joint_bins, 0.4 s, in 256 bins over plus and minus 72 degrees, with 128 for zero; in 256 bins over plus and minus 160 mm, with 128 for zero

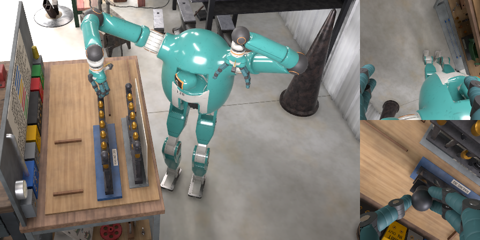R joints 138 88 -113 98 -62 96 147, 416 -367 1147, -5 -3 -100, 44 89 -5, 22, tips 0 -19 144, 12 20 146, -12 20 146. L joints 132 80 -64 112 -42 113 -15, 276 208 1275, 0 0 -100, 0 -100 0, 126, tips 0 75 145, 12 -74 147, -12 -74 147. Torso joints 473. Base. Camera 1637 293 2446, -66 -15 -73, -28 96 6

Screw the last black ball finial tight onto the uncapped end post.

128 128 127 127 129 127 160 14 128 128 128 128 128 128 128 128 128 128 128 128 128 128 128 128 255 128 128 128 128 128 128 128 128 128 128 128 128 128
